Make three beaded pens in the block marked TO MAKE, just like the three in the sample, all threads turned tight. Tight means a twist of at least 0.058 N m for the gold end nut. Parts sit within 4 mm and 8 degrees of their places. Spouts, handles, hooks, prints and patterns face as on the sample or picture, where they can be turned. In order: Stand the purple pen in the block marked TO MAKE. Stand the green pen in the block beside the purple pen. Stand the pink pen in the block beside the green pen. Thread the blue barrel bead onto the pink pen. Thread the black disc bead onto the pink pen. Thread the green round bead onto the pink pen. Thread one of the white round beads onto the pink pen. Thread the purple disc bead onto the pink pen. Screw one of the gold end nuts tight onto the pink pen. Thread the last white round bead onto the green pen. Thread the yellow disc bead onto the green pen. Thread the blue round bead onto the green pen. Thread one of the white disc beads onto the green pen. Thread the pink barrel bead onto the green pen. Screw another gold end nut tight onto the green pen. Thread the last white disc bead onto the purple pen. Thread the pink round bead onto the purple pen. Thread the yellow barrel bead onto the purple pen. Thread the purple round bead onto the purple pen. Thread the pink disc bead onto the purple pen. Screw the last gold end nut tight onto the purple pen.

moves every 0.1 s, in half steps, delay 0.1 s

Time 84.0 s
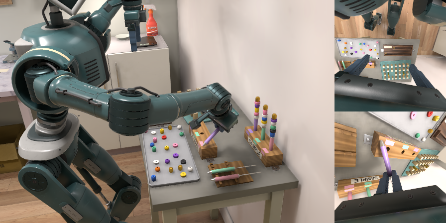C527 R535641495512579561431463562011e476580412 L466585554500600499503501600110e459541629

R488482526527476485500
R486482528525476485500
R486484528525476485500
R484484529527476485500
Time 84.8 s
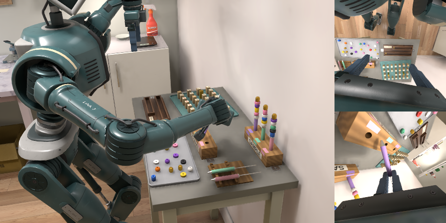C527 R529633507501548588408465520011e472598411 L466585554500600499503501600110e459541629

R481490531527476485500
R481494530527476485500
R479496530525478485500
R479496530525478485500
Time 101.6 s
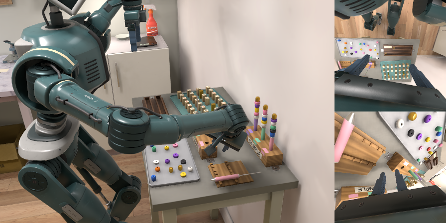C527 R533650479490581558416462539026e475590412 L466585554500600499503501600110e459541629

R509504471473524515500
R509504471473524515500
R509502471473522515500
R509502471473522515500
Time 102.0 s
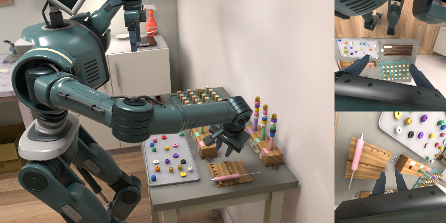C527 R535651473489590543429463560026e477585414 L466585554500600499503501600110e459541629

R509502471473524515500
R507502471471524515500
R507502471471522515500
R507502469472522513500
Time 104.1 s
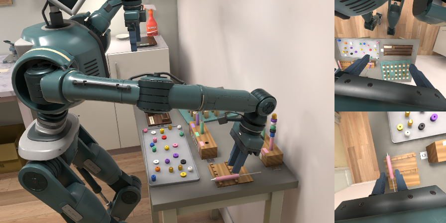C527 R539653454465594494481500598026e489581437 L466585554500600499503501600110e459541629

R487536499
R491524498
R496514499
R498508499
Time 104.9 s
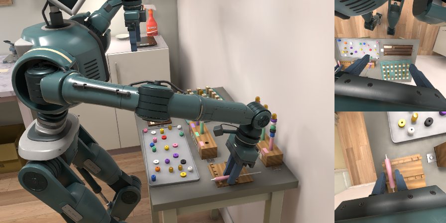C527 R536662453465593494482499598026e488585435 L466585554500600499503501600110e459541629

hold
hold
hold
hold
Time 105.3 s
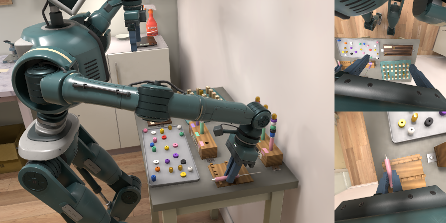C527 R536662453465593494482499598011e488585435 L466585554500600499503501600110e459541629

R500498500
R500486500
R499474502
R498470509503498497500
R496474516507494496500
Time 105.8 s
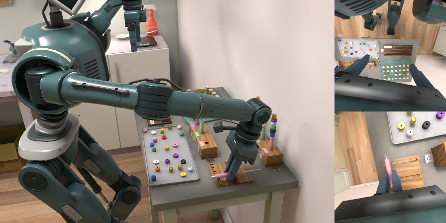C527 R535658454465593494482499598011e488583434 L466585554500600499503501600110e459541629

R498480515515486492500
R498488515522480488500
R498492517527478485500
R497490521527478485500e480490462
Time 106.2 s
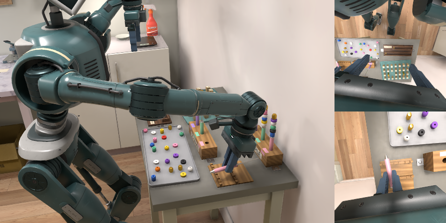C527 R535655457472596502471489595011e486580428 L466585554500600499503501600110e459541629

R498490523527476485500e481494464
R496488526528476487500e480496468
R494490526528478487500
R494488526527478485500
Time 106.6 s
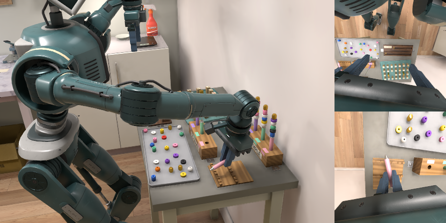C527 R534652462481596518454475585011e482579420 L466585554500600499503501600110e459541629

R494488524527478485500
R494488524527476485500
R494488526527476485500
R494486526527478485500
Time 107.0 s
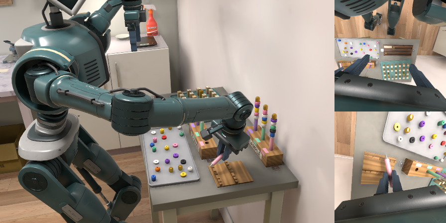C527 R533650468487593534437466570011e477580414 L466585554500600499503501600110e459541629

R494486524526478487500
R494486524527476485500
R494488524527476485500
R493488522527478485500
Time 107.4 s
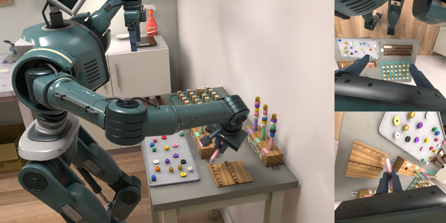C527 R532647473490586550423462551011e474583410 L466585554500600499503501600110e459541629

R493488522528478487500
R493488520527476485500
R493488520525476485500
R493488520525478485500
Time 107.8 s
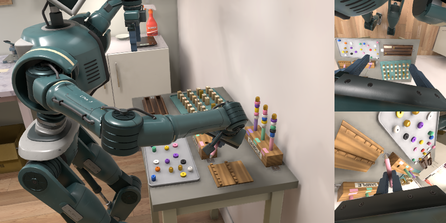C527 R530644477490576564412463529011e472588408 L466585554500600499503501600110e459541629

R493488520527478485500
R492488518527476485500
R492488516527476485500
R494490518528478487500
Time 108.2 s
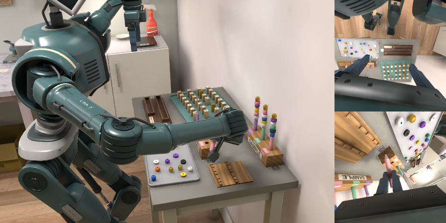C527 R529641481486563576405470507011e471593408 L466585554500600499503501600110e459541629

R494490516528478487500
R492490516525478485500
R486488528525478485500
R481486540525478485500
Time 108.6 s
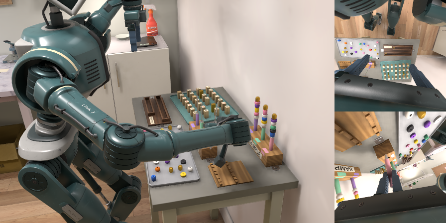C527 R527639485479550584403481486011e471599410 L466585554500600499503501600110e459541629

R481490538525478485500
R486498528524480488500
R492504518518484491500
R495504512513488493500
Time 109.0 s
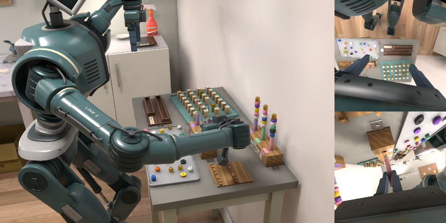C527 R524638492470537588405495469011e473604415 L466585554500600499503501600110e459541629

R497502505507494494500
R499502502503498497500
hold
R498500500
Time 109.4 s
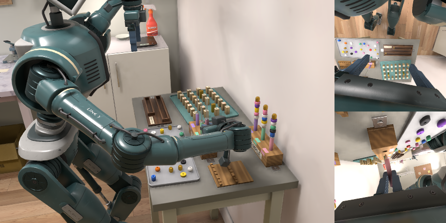C527 R524638493467534588406499465011e474606417 L466585554500600499503501600110e459541629

hold
hold
R500510500e507496504
R500520500498498500500
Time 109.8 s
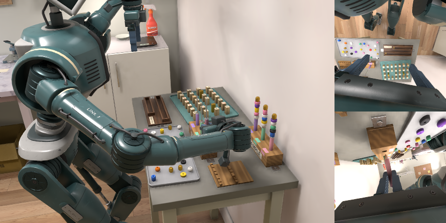C527 R523638493467534588406499465011e474606417 L466585554500600499503501600110e459541629

R500524500
R500526500
R500530500
R500532500
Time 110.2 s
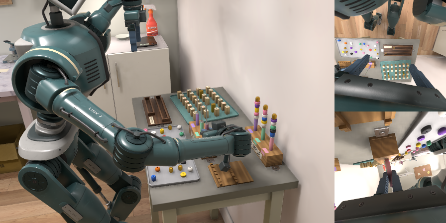C527 R523643493467534588406499465011e474607419 L466585554500600499503501600110e459541629

R500532500
R500526500
R500516500
hold
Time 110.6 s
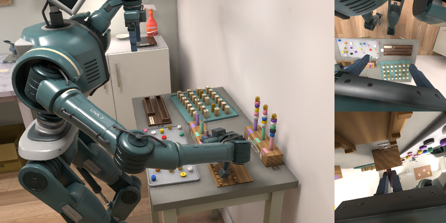C527 R523649493467534588406499465011e475610421 L466585554500600499503501600110e459541629

hold
R500502500500500500510
hold
hold
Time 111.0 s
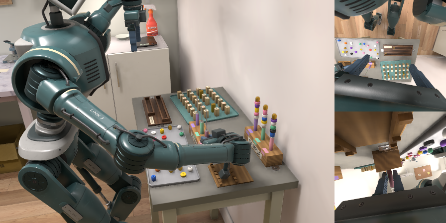C527 R523650493466534588406499465020e474610421 L466585554500600499503501600110e459541629

hold
R502496493 L505504495499496502460
R506494484 L511512487496492507460
R508486473497498497500 L523522478493484512460
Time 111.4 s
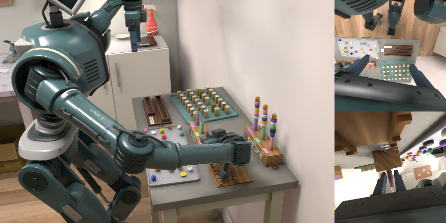C527 R524649492467534588406499465021e474610421 L467585554499600498501502600106e460541629

R502476467492492492500 L535530467488476517460
R486470470488486484500 L544536460486474520460
R467468481485480481500 L552538458486474518460
R458472490485478479505 L550534461486472518460e529520485
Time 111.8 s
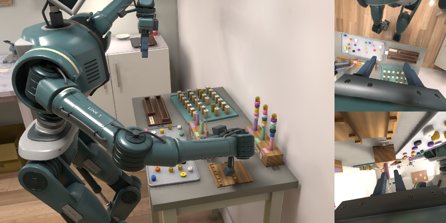C527 R522644486463542583409504458021e474606418 L475592546487599489484509598070e466544626

R462482495484478477500 L543528467486472520460
R467492500484478477500 L540524471484470520466
R473496500482478478500 L540524471484470520500
R475496500482478478500 L544526471484470520500
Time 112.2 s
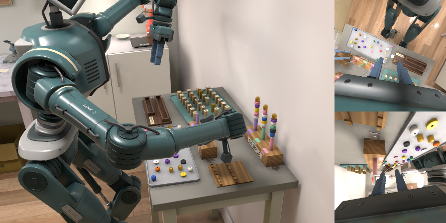C527 R514641486459558571419512443026e472600412 L485598539477594475462515591034e471549623

R475498500484478477500 L548526468486472520500
R473500500484478477500 L550524469486472520500
R473498500482478478500 L551524471485470522500e519522487
R471496501482478478500 L549524471484470520500e518526489
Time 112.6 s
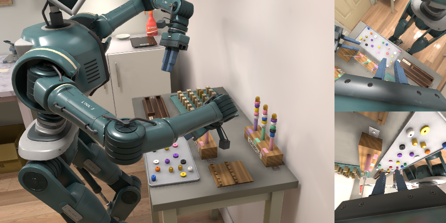C527 R509641486460573556431517429026e472595410 L495603533469586460442516579022e476556621

R470496503482476478500 L547522472486472520500e517530492
R468498504482476478500 L549522473486472520500e518532489
R468496504482478476500 L559524471486470520500e521534485
R467496502484478475500 L565526470484470520500e522534480
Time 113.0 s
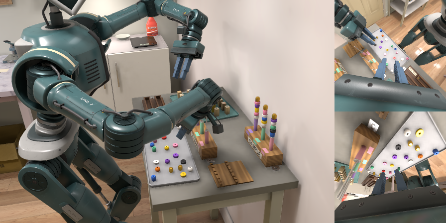C527 R502640486466586539447517417026e472591409 L506608527466576444424513564022e480562619

R467496502484478477500 L565526472484472520500
R468494504482478478500 L564524474486472520500
R468494506482478478500e511474510 L562520474486472520500
R468494506482476478500 L550516479488474517500
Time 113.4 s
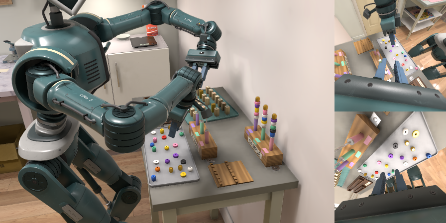C527 R496639487477595522465513407026e473587409 L520613521469564430411506545022e485570614

R470494503482476478500 L538512486491482513500
R468494504482478478500 L523508492495488505500
R470494505485480479500 L511504495497494503500
R474496504487482483500 L505500497
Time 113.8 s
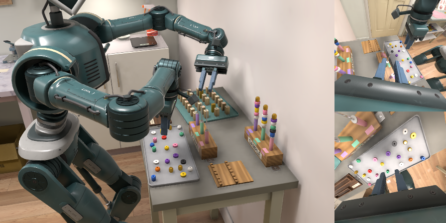C527 R489638488491599507482505402026e475582412 L527615518473557423406501534022e487575611

R484496502491486488500
R490498502494492491500
R494498501
R496500501498498499500
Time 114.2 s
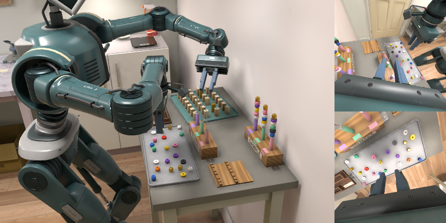C527 R486637489499600500491500400026e478580415 L527615518472557422406500534022e487575611

hold
hold
hold
R499508488500498500497 L505510495498500500500
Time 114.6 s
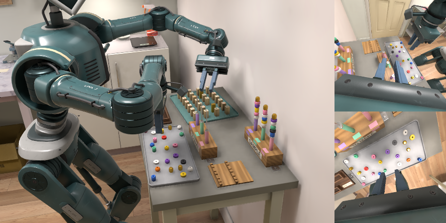C527 R486637489499600499492499400026e478580415 L527615518472557422406501534022e487575611

R495516472500496500500 L511524485495504503500
R491532449500492502500 L517548469489508505500
R491544430500488500500 L522566455485510506500
R488554417500488500500 L516578447482512509500
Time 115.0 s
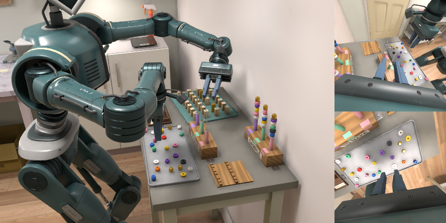C527 R484642481499600499496499400023e474581410 L530622514468552420407500537022e490580606

R487554413500486500500 L506582441480514509500
R486550419500486500500 L494576444481514507500
R489544431500488500500 L486564452485510506500
R492530451500492500500 L488544468489506505500
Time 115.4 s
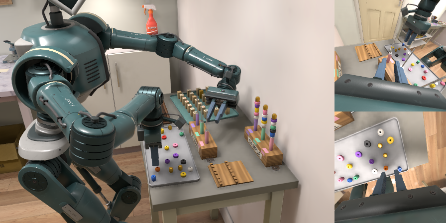C527 R481653464499600500506500400023e458585396 L531638502457538418411501546022e493597588

R497518470 L493526481
R499510486 L498512490498502500500
R499504494500500500500 L499508494
R499500496
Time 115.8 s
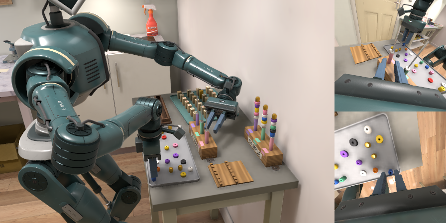C527 R480656458499600500508500400023e451586392 L529643498455534418413501549022e492603580

R500500498 L500502500500500500500
hold
hold
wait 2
R500510502 L496502493
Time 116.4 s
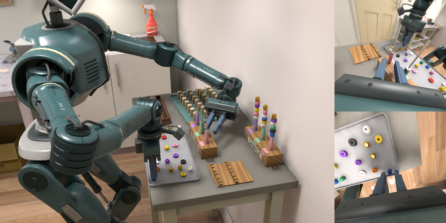C527 R480656458499600500508500400023e450586392 L529644498455534418413501549022e492603580

R500522502 L490506484
R500528500 L483510473
R500524498e505500503 L482512467
R498516500e504496501 L485512473
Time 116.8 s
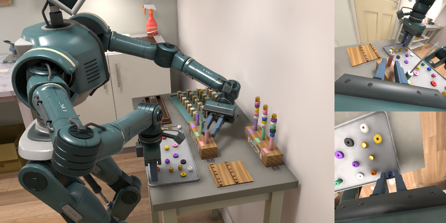C527 R480661458499600500508500400023e451588392 L527645494454534418413501549022e492604579

R500508500e502500501 L491508482
Re500504502 L496504491498500500500
L497502495
hold
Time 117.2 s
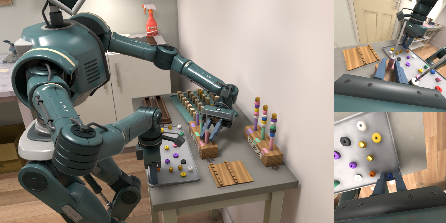C527 R480662458499600500508500400023e451588393 L525647490454534418413501549022e492605577

hold
R500500500500498500485 L500500500500500500478
hold
hold
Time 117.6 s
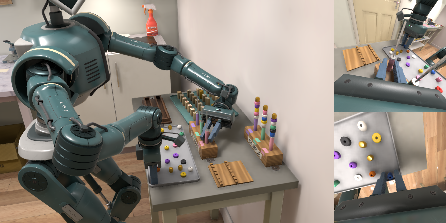C527 R480662458499600500509500400018e451588392 L525647490454533418413501549014e492606577

hold
R500498500
R500486502
R503470505500502500504
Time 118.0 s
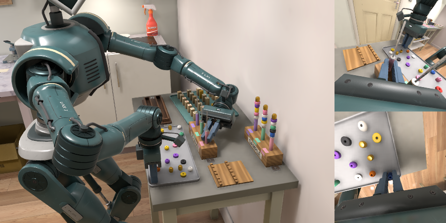C527 R480662458499600500509500400013e451588392 L525647490454533418413501549011e492606577

R515448519500504500500
R530430536500504500500
R545424551498506500500
R557428556499508502500
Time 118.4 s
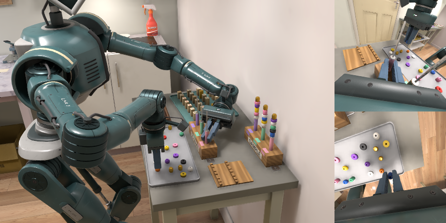C527 R485650463499600500507500400013e455585394 L525647490454533418413501549011e492606577

R566432558500508500500
R570434557502508500500
R572436556500510500500e558464558
R574438556500510500500
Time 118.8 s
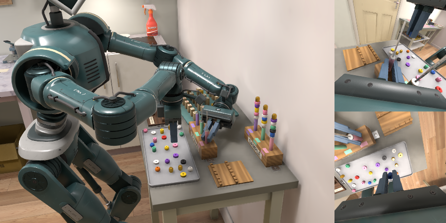C527 R499636475498600500500500400013e469580405 L525647490454533418413501549011e492606577

R577440555500508498500
R578442551500506498500
R573450546500506500500
R563460540502506500500
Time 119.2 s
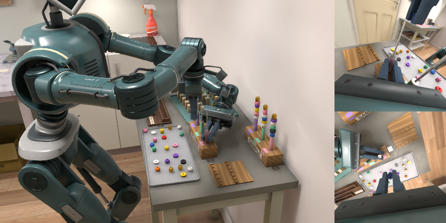C527 R515623486498600499495499400013e480573419 L525647490454533418413501549011e492606577

R546472528501504498500
R529484516
R514492507500502500500
R507496504
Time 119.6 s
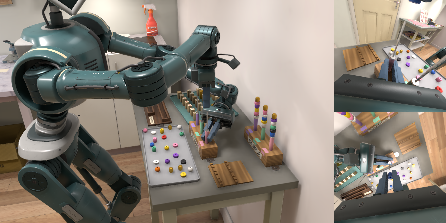C527 R524618491499600500492500400013e485570428 L525647490454533418413501549011e492606577

hold
hold
hold
R500512498
R500522498
